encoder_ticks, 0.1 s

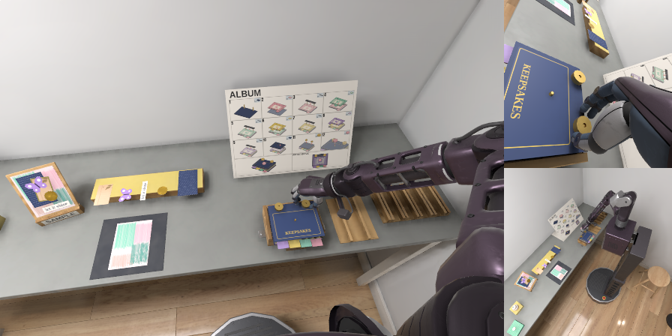R joints 78 60 -133 94 -18 4 87, 416 -253 930, 1 0 -100, 63 78 1, 28, tips 13 19 104, 20 59 105, 5 60 105, -8 34 55, -18 33 50. Torso joints 864. Base. Camera 121 -21 1576, 57 -14 -81, -24 -97 0
2932,2733,534,3113,1845,2098,3033,28,13,19,104,20,59,105,5,60,105,-8,34,55,-18,33,50,864,0,0,2048

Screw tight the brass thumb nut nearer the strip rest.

2912,2689,583,2983,1761,2375,2889,19,13,26,104,20,52,105,5,55,105,-8,34,55,-18,33,50,864,0,0,2048
